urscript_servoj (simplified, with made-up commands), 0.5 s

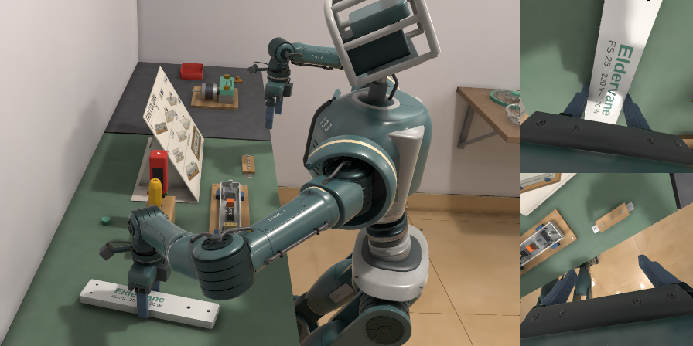R joints 136 88 -123 127 -81 99 -141, 322 -368 205, 1 0 -100, 0 -100 0, 110. L joints 82 63 -102 106 -99 72 -132, 422 309 21, 0 -1 -100, 6 -100 1, 57. Torso joints 374. Base. Camera 23 1139 862, 19 -85 -49, -96 -25 8
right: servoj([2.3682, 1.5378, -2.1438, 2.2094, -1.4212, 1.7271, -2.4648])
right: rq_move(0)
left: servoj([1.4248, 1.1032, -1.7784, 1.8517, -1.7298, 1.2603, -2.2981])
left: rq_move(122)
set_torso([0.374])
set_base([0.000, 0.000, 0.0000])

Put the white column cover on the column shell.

right: servoj([2.3666, 1.5377, -2.1453, 2.2086, -1.4228, 1.7249, -2.4657])
left: servoj([1.5524, 1.0252, -1.7168, 1.9779, -1.6406, 1.4246, -1.8579])
left: rq_move(144)
set_base([0.000, 0.000, -0.0003])
